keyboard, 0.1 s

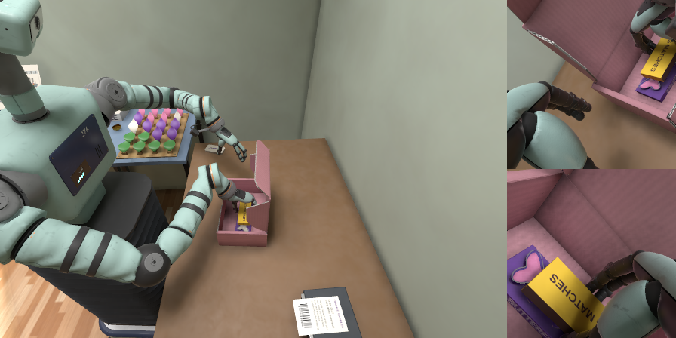R -39 690 527, 0 100 0, 100 0 -4, 45, tips 13 10 105, 17 67 106, 3 68 106. L -94 588 704, -1 100 -1, -93 0 37, 81, tips 13 11 103, 18 -89 104, 4 -90 105. Base. Camera 725, -1 68 73, 100 1 0

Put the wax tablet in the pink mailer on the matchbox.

R> z10 index 0 1 0 L> x1
